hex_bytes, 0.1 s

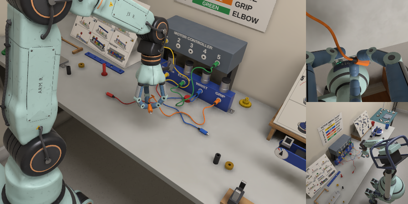R 38 598 701, 5 97 -22, 20 -22 -95, 22, tips 0 -31 141, 12 1 140, -13 1 139. Base. Camera 729, 5 64 77, 100 -8 0

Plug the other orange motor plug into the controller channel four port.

88C84C7B17A585F6BBF4E800800800800800800800800800800800800
